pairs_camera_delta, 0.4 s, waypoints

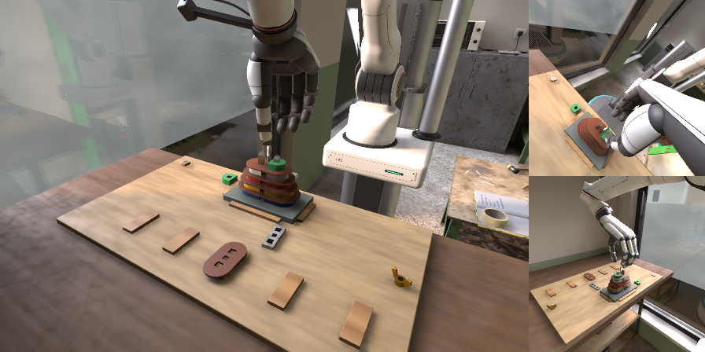R 12 -92 604, -1 88 48, 26 -46 85, 42, tips 21 35 176, 30 98 178, 6 98 178, -18 99 173, -39 102 155. Base. Camera 380, 1 -88 -47

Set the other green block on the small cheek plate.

position x=-17 y=-8 z=+13 rotation rx=+0.3 ry=-26.5 rz=-14.0 grip=+1 thumb thumb_x=+0 thumb_y=+0 thumb_z=+0 index index_x=+0 index_y=+0 index_z=+0 middle middle_x=+0 middle_y=+0 middle_z=+0 ring ring_x=+0 ring_y=+0 ring_z=+0 little little_x=+0 little_y=+0 little_z=+0 | base forward=+0 left=+0 turn_left=+0.0
